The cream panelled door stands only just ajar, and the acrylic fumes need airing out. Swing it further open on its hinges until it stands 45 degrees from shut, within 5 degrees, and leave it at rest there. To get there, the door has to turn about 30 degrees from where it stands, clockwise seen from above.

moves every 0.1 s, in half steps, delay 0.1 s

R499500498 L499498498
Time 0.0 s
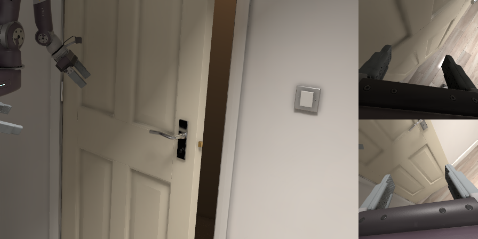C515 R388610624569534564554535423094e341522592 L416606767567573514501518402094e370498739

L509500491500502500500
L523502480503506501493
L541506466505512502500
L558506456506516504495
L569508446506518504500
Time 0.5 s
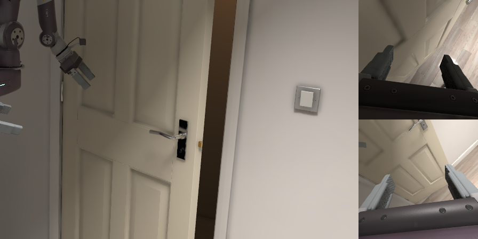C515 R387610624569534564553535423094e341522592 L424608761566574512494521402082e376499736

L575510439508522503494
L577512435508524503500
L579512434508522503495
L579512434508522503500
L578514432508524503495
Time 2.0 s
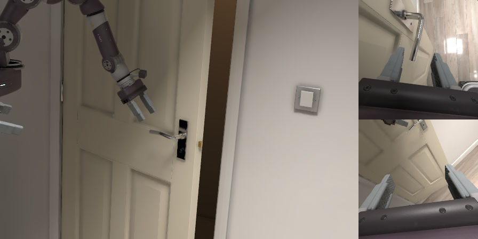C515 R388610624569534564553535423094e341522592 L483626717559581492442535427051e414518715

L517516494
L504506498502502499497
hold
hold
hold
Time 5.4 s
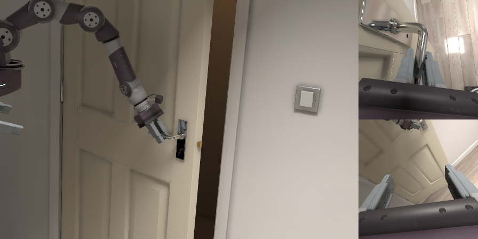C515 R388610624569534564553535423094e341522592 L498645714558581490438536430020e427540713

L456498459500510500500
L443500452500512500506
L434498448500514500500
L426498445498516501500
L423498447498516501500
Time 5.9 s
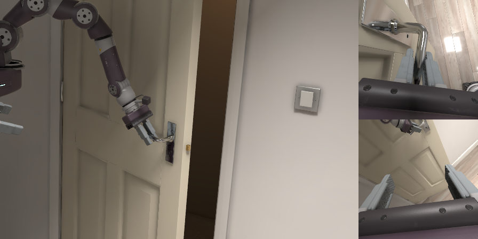C515 R388610624569534564553535423094e341522592 L486645703557581484432536436020e422537709

L421498448500518500500
R496498500 L418498451500518500500
L416498452500516500500
L416498457500516500500
L415498459500516500500
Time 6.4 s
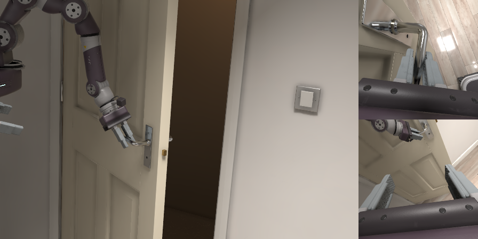C515 R388610624569534564553535423094e341522592 L467645689554581476423535446020e414532703

L412498461500516500500
L411498464500516500500
L410498466500518500500
L409498469500516500500
L413498474499514503500
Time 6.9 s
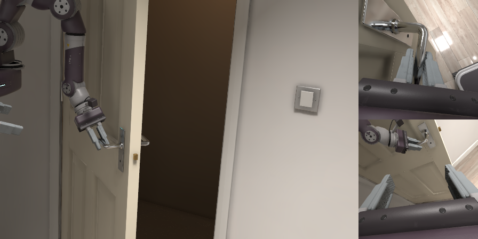C515 R388610624569534564553535423094e341522592 L443645677550580468416536459020e406530696

L420498477499512503500
L431496483500510500500
L445496487500508500500
L458496492500506500500
L472496494
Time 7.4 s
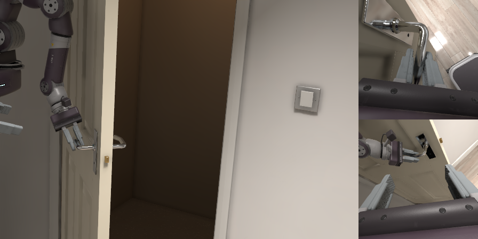C515 R388610624569534564553535423094e341522592 L426645671547581464413536467020e402529692

L483496497
hold
hold
hold
L498494501500500500529
L496490500e489490505
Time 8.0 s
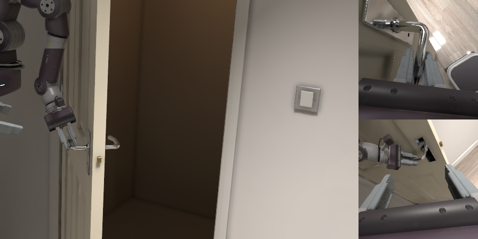C515 R388610624569534564553535423094e341522592 L422645670546581463412536468020e400529690

L489478496498506501500e478478509
L481464489496512502500e473466513
L469444477495520503500
L456428466494524505500
L447426457494528505500
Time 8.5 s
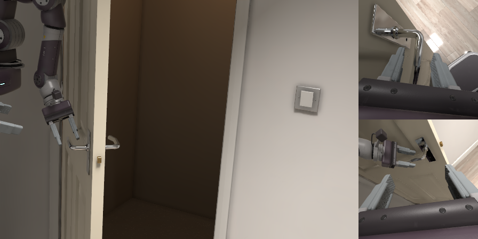C515 R388610624569534564553535423094e342522592 L419637668542580458410534474049e395522692

L443432452493528504540
L447450455493526504540
L455466462493520504530
L472482476495512503500
hold
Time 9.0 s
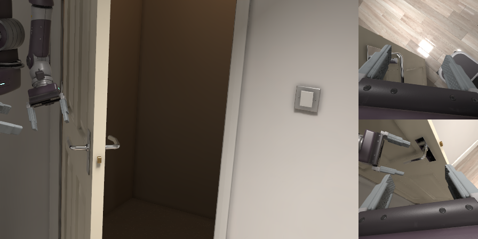C515 R387610624569534564553535423094e342522592 L406622657530579447405531493094e385508690

hold
hold
L498498501
hold
hold
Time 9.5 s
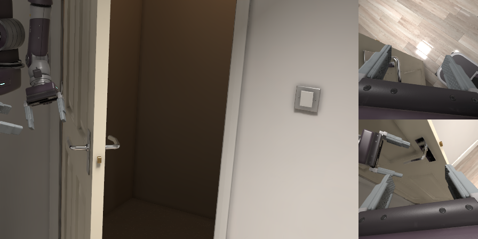C515 R388610624569534564553535423094e342522592 L405622656528579445405530494094e384507690

hold
hold
hold
hold
hold
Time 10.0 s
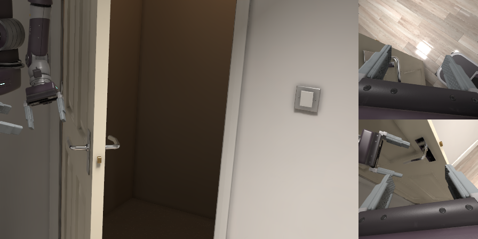C515 R388610624569534564553535423094e342522592 L405622656528579445405530494094e384507690

done
